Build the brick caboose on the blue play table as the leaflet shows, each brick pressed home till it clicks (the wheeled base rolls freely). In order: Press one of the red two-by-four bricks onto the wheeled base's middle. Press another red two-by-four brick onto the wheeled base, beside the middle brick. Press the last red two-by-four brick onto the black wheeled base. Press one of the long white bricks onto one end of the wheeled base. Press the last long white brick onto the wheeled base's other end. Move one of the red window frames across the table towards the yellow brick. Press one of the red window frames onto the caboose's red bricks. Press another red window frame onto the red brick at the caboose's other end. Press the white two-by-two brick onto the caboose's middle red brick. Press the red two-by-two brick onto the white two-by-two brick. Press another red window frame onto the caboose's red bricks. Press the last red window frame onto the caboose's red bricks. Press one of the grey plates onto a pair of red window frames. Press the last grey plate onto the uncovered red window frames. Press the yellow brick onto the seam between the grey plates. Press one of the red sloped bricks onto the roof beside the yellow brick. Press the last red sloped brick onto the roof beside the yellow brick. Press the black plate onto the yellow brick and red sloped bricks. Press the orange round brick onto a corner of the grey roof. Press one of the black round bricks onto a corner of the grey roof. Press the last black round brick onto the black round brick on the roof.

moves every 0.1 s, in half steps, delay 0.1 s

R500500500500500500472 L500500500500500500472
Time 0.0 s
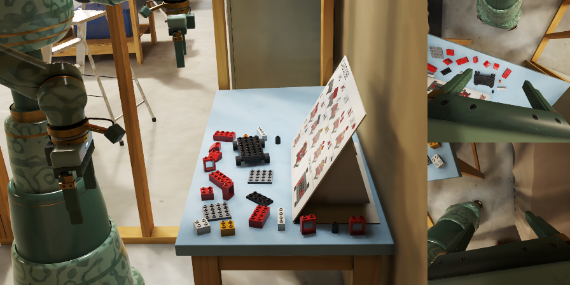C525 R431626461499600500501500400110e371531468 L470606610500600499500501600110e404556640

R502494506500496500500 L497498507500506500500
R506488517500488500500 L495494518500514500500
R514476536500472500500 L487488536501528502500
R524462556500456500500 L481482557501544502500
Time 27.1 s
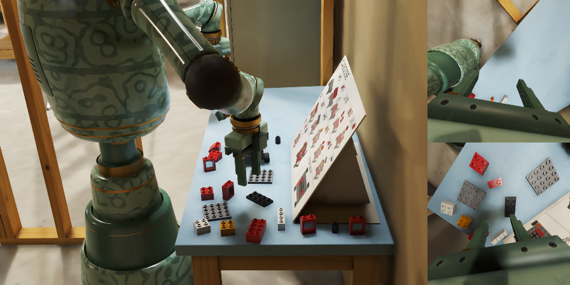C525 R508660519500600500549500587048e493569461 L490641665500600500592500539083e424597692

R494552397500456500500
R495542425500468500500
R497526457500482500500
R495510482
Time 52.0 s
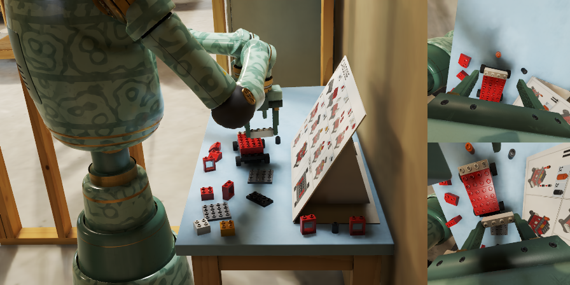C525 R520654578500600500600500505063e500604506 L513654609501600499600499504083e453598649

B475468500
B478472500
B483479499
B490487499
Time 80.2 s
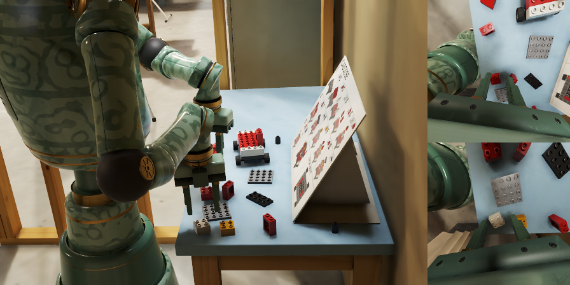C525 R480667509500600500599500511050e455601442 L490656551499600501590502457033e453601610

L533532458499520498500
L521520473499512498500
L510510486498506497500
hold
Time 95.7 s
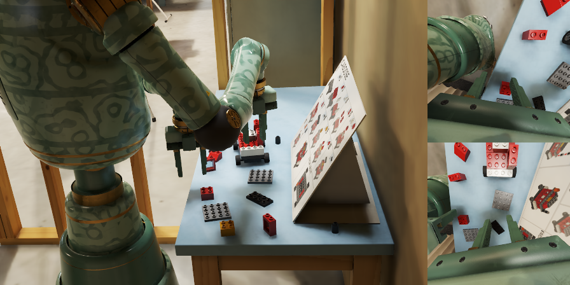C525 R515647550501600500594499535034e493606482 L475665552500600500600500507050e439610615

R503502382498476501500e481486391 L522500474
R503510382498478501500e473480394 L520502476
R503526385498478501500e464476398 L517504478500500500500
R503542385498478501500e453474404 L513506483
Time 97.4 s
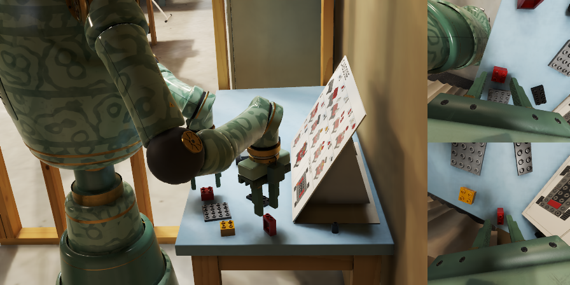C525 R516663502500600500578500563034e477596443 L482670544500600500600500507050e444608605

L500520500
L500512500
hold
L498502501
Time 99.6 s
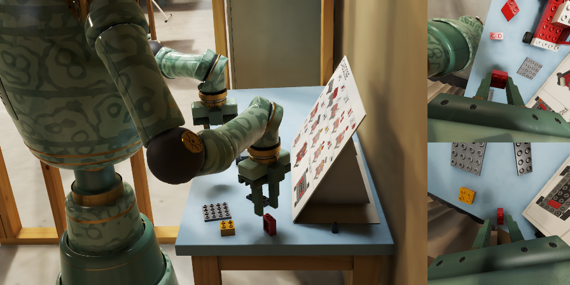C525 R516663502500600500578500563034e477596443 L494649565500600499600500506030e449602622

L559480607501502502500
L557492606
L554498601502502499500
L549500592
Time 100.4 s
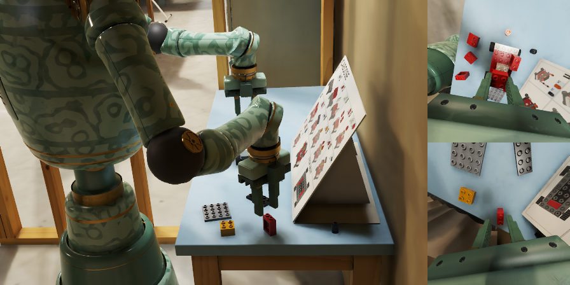C525 R516663502500600500578500563034e477596443 L512651598499600500600501504030e450595635

L503522501
L506514501
hold
hold
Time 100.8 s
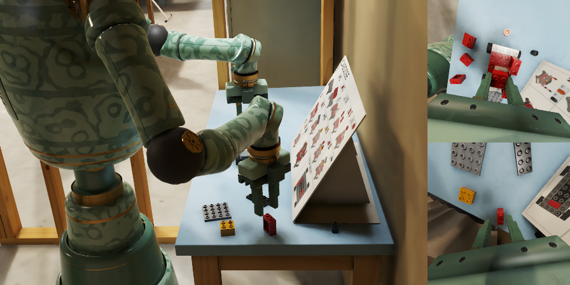C525 R516663502500600500578500563034e477596443 L513654598499600501600500504030e450596633

hold
L498500501
hold
L500500500
L500502500
L503504501497502499500
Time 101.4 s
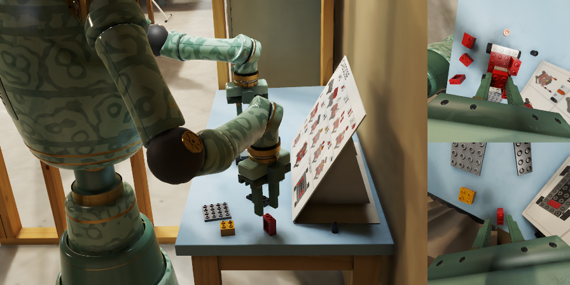C525 R516663502500600500578500563034e477596443 L513654598500600501600500504030e450596633

L503506501
L500506500
L499504498
L499504498
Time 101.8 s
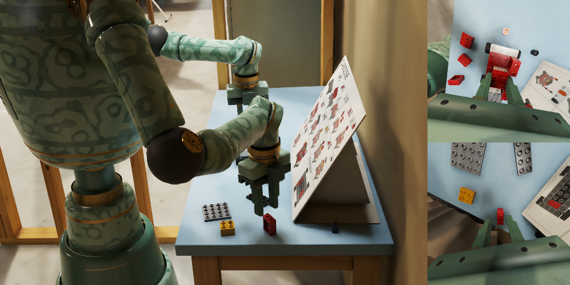C525 R516663502500600500578500563034e477596443 L513656598500600499600500503030e450596633

L502502499
L503504501
L503508501
L499518503
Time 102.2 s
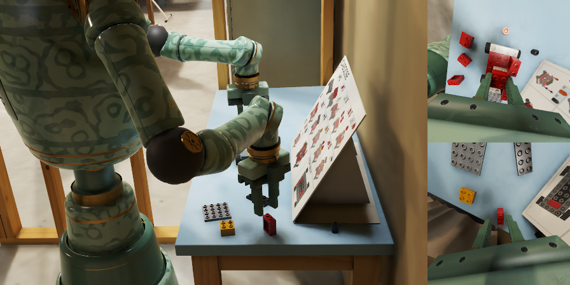C525 R516663502500600500578500563034e477596443 L513656598500600499600500503031e450596633

L499522503
L498524504
L498512501
L498506501
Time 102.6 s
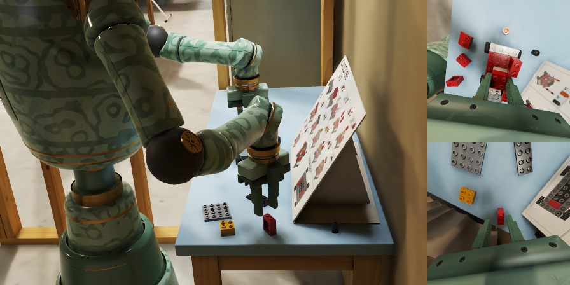C525 R516663502500600500578500563034e477596443 L513657598500600499600500503031e450597632

L499502498
hold
hold
hold
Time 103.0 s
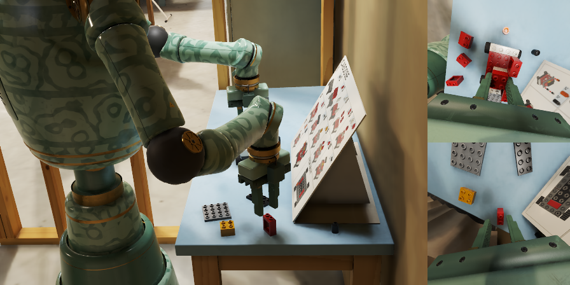C525 R516663502500600500578500563034e477596443 L513657598500600499600500503030e450597632

hold
hold
R502500499500510500500
R505502497500522500500
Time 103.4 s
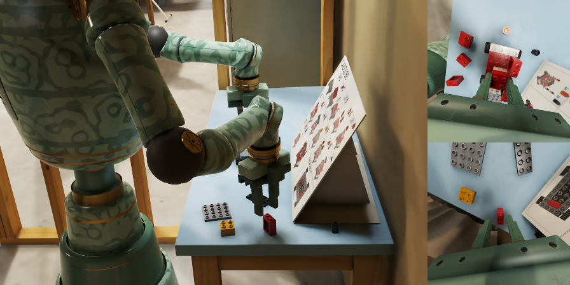C525 R516663502500600500580500561034e477596443 L513657598500600499600500503030e450597632

R506506494500528500500
R507510493500528500500
R506516494500520500500
R503520498500512500500
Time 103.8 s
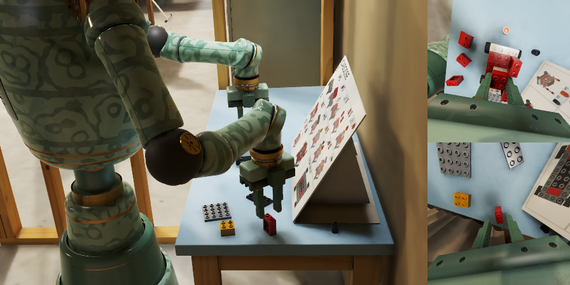C525 R518665501500600500589500545034e476597443 L513657598500600499600500503030e450597632

R502526499500506500500
R500528500
R500522500
R500514500
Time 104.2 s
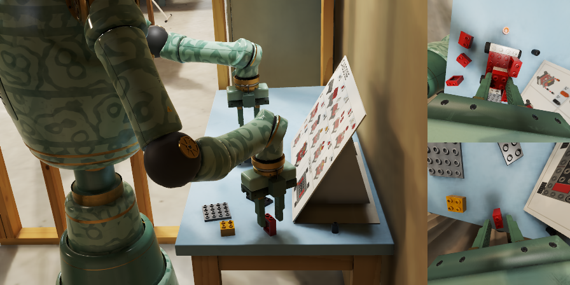C525 R518671500500600500591501542034e475599445 L513657598500600499600500503030e450597632

R500508500
hold
hold
R498500501499500498466 L498502501500500500520
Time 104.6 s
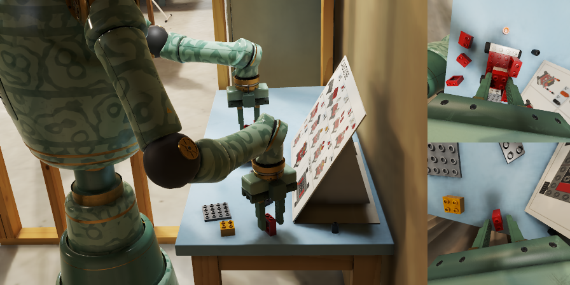C525 R518672500500600500591500542034e475599446 L513657598500600499600500503030e450597632

hold
R498500501500500500500
hold
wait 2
R500480500 L500482500
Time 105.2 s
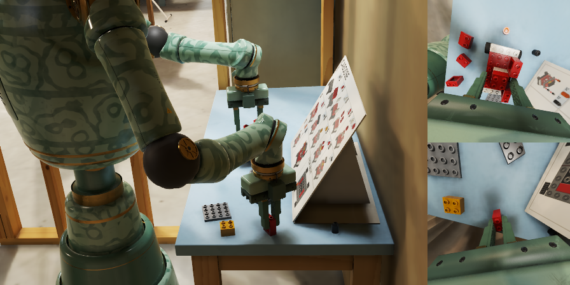C525 R518672501500600499591500542015e475599446 L513658598500600499600500503050e450597633

R499460506e503494493 L500462500
R497436528500504500500 L496444500500504500500
R490420556500508500500 L485438502501512502500e500488519
R488412586500512500500 L464454504501528502500
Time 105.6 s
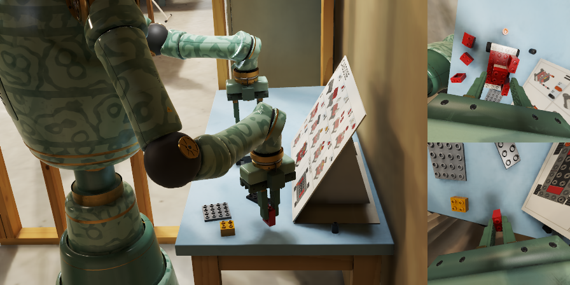C525 R517662505501600500591500541015e478598446 L512649598500600500600500501050e450595636

R485414607499514503500 L444480505498546501483
R484430617499514503500 L428496506498560501500
R485450618500514500500 L419500506501566502500
R484474617500516500500e540520605 L416502506501566502500
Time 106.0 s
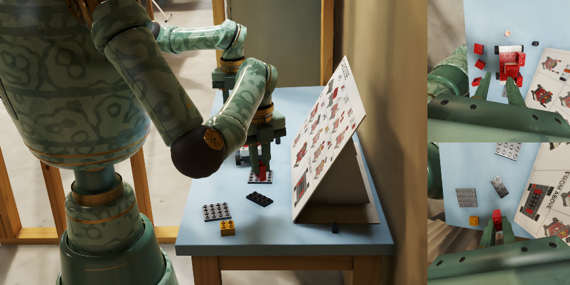C525 R514645530500600499595500530015e490602464 L498644599500600500592500460034e441596644

R483490615501516502500e525520607 L416502506501566502500
R483496615502514499500e516516608 L417502507501568502500
R484498617502514499500e510510610 L417502507501570502500
R483498615502516499500e503504609 L417502507501568502500
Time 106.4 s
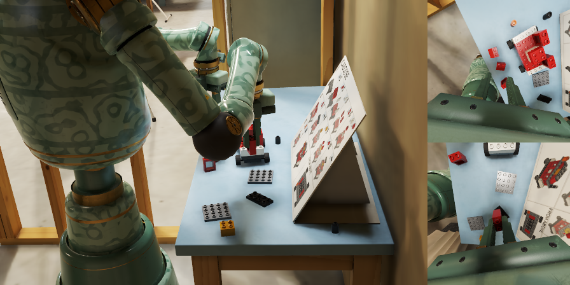C525 R511644552500600499598500520015e494605487 L483644601500600500566500425034e430596652

R482498613502516499500e495498608 L423506506499562503500
R483498612502514499500e490492608 L438514504499548503500
R486500608502514499500e487488603 L459518502501532502500
R487506588502512499500 L481514500500516500500
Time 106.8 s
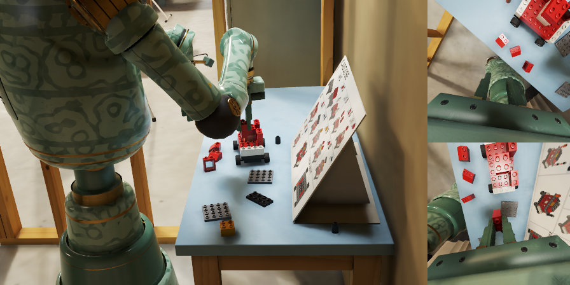C525 R507644579500600498600500508015e493604511 L468647602500600501529501404033e420597656

R492516562502508499500
R496536531
R498552508 L499498498
R500550500
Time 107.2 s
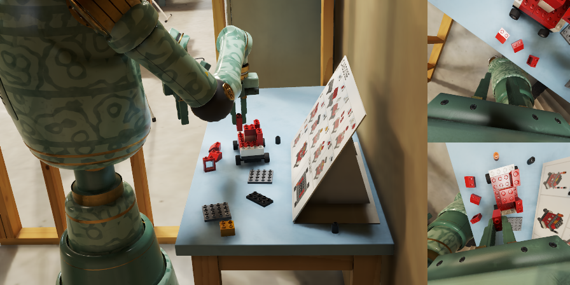C525 R506649588500600498600500504015e490603519 L467648602500600500527500404033e419597656

R502536499
R504524500
R506514501
R503506501
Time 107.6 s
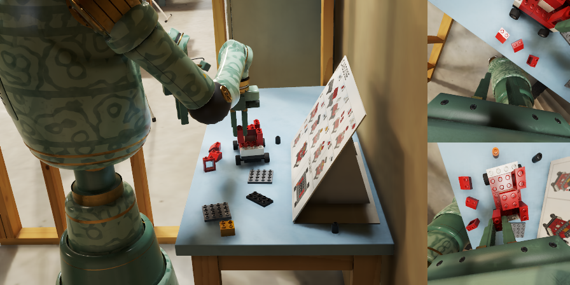C525 R507657588500600499600500504015e490603518 L467647602500600500527500404033e419597656

R500502500
hold
hold
R503502501
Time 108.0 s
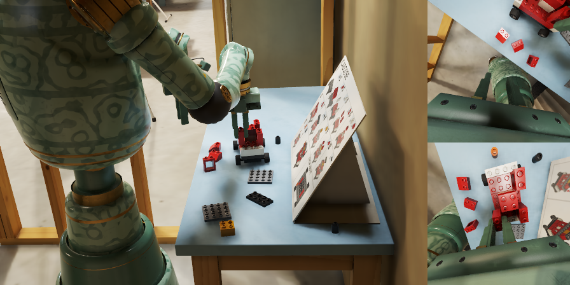C525 R507657588500600499600500504015e490603518 L467647602500600500527500404033e419597656

R504504502
R502504503
R501504502
R501504502
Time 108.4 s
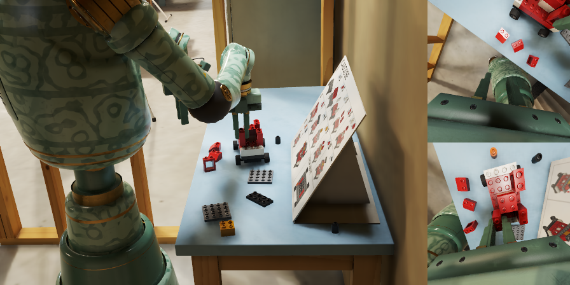C525 R508658588500600499600500504015e490603519 L467647602500600500527500404033e419597656

R500504500
R502504499
R503504498
R502510496498500501500
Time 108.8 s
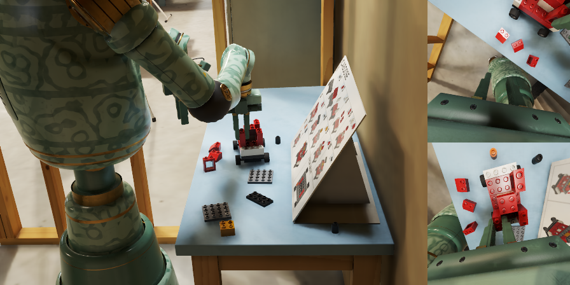C525 R508659589500600499600500504015e490603519 L467647602500600500527500404033e419597656

R501516497
R501514497
R500514496
R500510496
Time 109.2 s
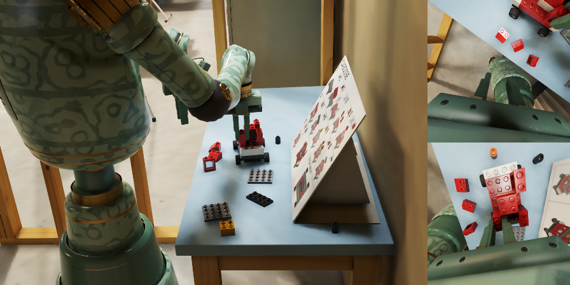C525 R508659589500600499600500504015e490602520 L467647602500600500527500404033e419597656

R499506498
hold
hold
hold
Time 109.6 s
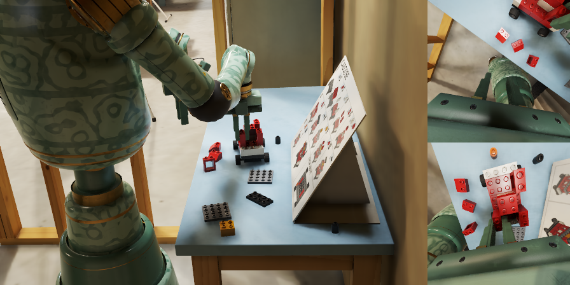C525 R508659589500600499600500504015e490602520 L467647602500600500527500404033e419597656

R500500500500500500500
hold
hold
hold
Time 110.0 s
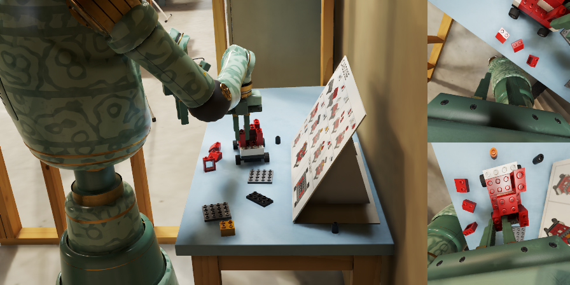C525 R508659589500600499600500504015e490602520 L467647602500600500527500404033e419597656

R499500498500500500520
hold
hold
R500498500
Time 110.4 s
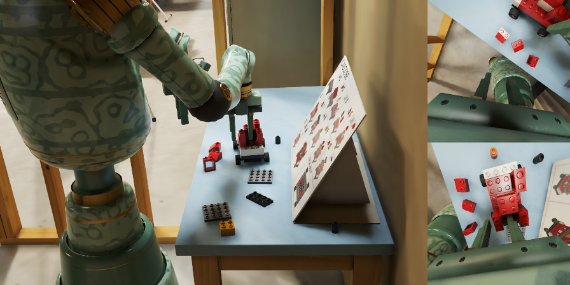C525 R508659589500600499600500504035e490603520 L467647602500600500527500404033e419597656

hold
R500488500
R499472498
R498454494 L501496497
R498442489 L505492492
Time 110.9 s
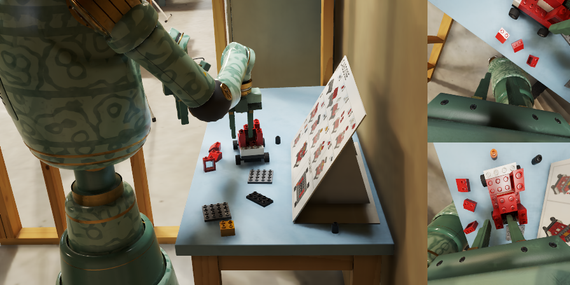C525 R508655589500600499600500504035e490602519 L467647602500600500527500404033e420597656

R491452470 L512492485
R480476442500498500540 L518500479
R472494414498496501540 L525510468
R465500397498496501527 L529522460
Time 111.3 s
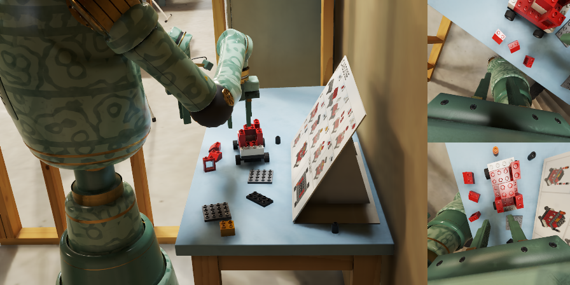C525 R505647580500600500600500505070e490606508 L470647598500600500527500404033e425598652

R461510390498496501500 L533532455
R461524385498496501500 L536538456
R461544385498496501500 L535540454
R461564385498496501500 L535540454
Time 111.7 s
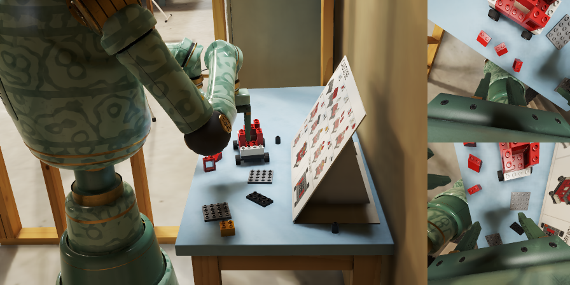C525 R496652553500600500600500509082e485610484 L479655588499600501527501404033e431603642

R461576390500496500500 L530534462
R462578391500496500500 L525528468e513514461
R470560412 L517520478e507512470
R479540440500498500500 L510512486
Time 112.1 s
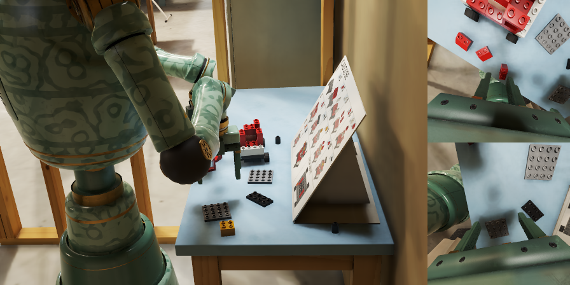C525 R489666533500600500599500511082e476608461 L484661581499600500527501404033e435606634

R489522467 L506504494
hold
L500500500
R500500500
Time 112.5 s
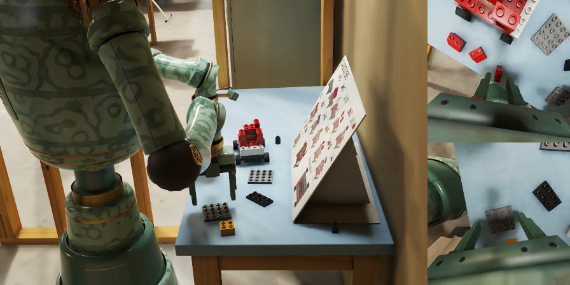C525 R487670527500600500599500512082e475607457 L485663580500600500527500404033e435606633

L500500500
L500506500
L498516501
L497528502
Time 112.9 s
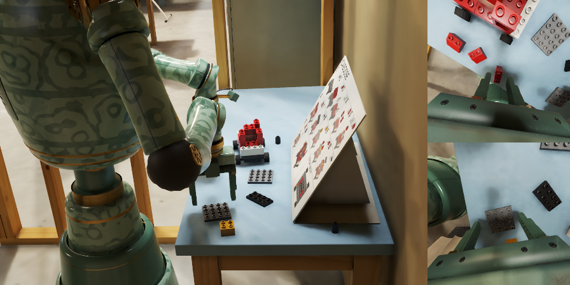C525 R487670527500600500599500512082e475607457 L485664580500600500527500404033e435607632

L498534501
L500530500
L498522501
L498512501
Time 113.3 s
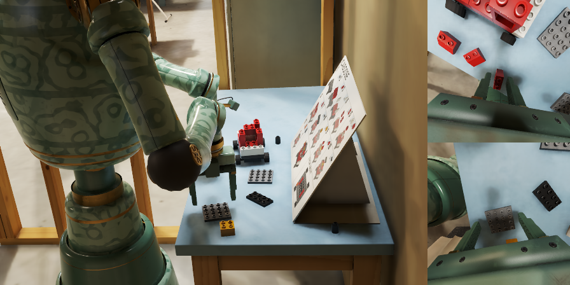C525 R487670527500600500599500512082e475607457 L485671580500600500527500404033e434608631

hold
L500500500
L500500500500500500466
hold
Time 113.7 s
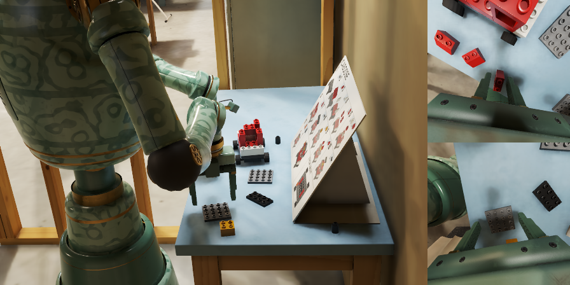C525 R487670527500600500599500512082e475607457 L485671580500600500527500404020e434608631

hold
hold
hold
hold
L500480500500498500500
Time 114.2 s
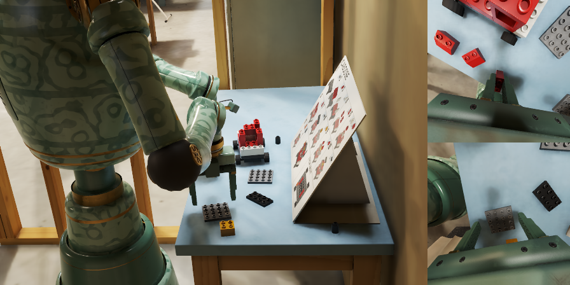C525 R487670527500600500599500512082e475607457 L485671580500600500527500404015e434608631

L502458503500496500500
L510434512500482500500
L519418526500464500500
L528410537501448502500
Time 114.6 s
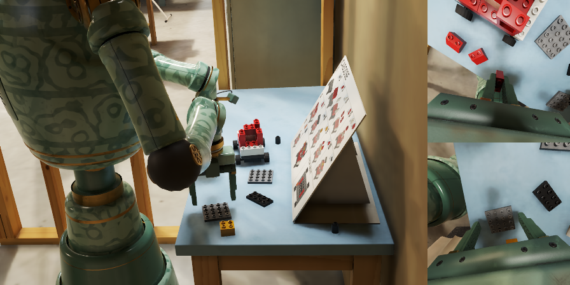C525 R487670527500600500599500512082e475607457 L486661582500600500537500407015e436605635

L535414544499436503500
L538436549498432501500
L539460551500430500500
L537482550501430502500e510486512
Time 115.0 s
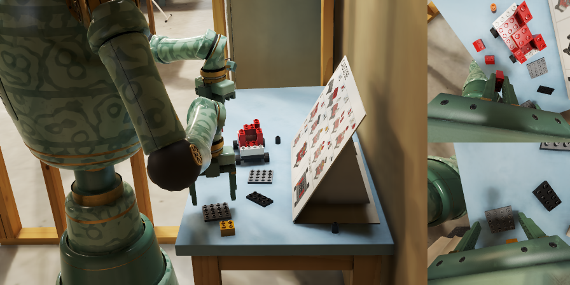C525 R487670527500600500599500512082e475607457 L493645592500600500574500433015e441599641

L537494550500430500500
L537500550500432500500
L535500549502434499500
L530502540502446499500
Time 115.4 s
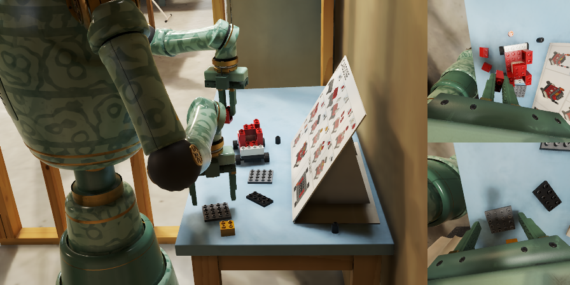C525 R487670527500600500599500512082e475607457 L502644604499600500599501485015e442597643

L523510528502460499500
L511530514500478500500
L503548505
L498546501
